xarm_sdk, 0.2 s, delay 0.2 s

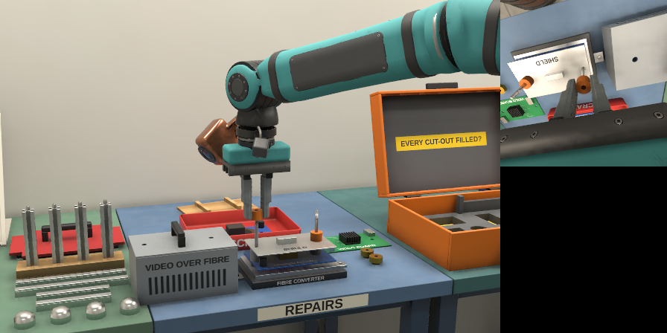R 589 171 124, 0 0 -100, 17 99 0, 21. Camera -357 670 454, 87 -45 -23, -46 -89 0
arm.set_servo_cartesian([589.1, 171.2, 123.9, -180.0, 0.0, 170.1])
arm.set_gripper_position(159)

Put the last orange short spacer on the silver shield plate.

arm.set_servo_cartesian([588.9, 171.3, 98.3, -180.0, 0.2, 170.1])
arm.set_gripper_position(0)
